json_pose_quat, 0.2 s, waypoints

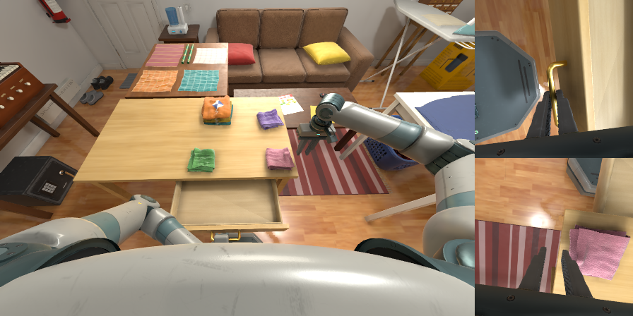R 546 -307 833, -1 0 -100, 0 100 0, 30. L 192 51 686, 40 -1 -92, 92 3 40, 11. Base. Head 0 57. Camera 125 -2 1444, 54 0 -84, 0 -100 0
{"right": {"position": [0.546, -0.307, 0.833], "rotation": [0.003, 0.002, -1.000, 0.002], "gripper": 0.030}, "left": {"position": [0.192, 0.051, 0.686], "rotation": [0.149, 0.683, 0.701, 0.140], "gripper": 0.011}, "base": [0.000, 0.000, 0.000], "head": [0.001, 1.001]}

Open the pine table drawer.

{"right": {"position": [0.546, -0.306, 0.834], "rotation": [0.002, 0.001, -1.000, -0.004]}, "left": {"position": [0.168, 0.052, 0.685], "rotation": [0.118, 0.691, 0.703, 0.115], "gripper": 0.000}, "base": [0.001, 0.000, 0.000], "head": [0.001, 0.998]}
